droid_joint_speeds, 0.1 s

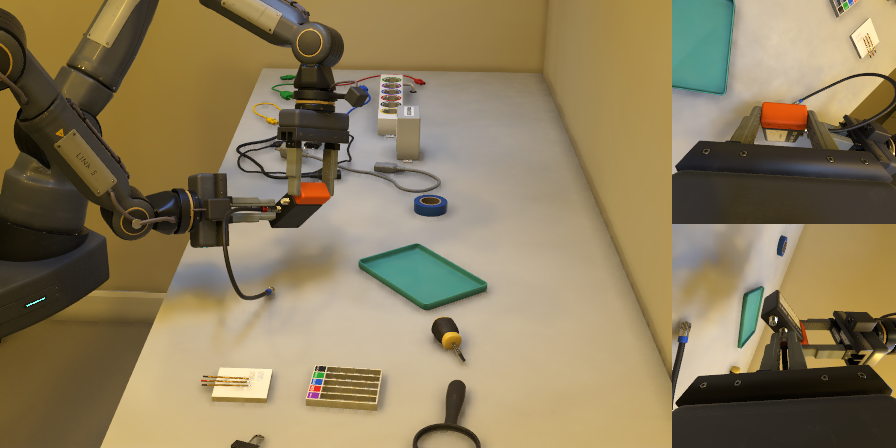R joints -59 69 -4 96 -14 -49 67, 364 373 137, 35 92 -16, -32 28 90, 10. L joints 84 21 60 95 -17 63 -28, 402 436 165, 21 -29 -94, -11 -96 27, 59. Torso joints 480. Camera 1526 -701 809, -63 67 -40, 73 69 0

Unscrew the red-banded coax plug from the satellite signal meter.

[0.00, 0.00, 0.00, 0.00, 0.00, 0.00, 0.00, 0.81, 0.00, 0.00, 0.00, 0.00, 0.00, 0.00, 0.00, 0.55, 0.000]
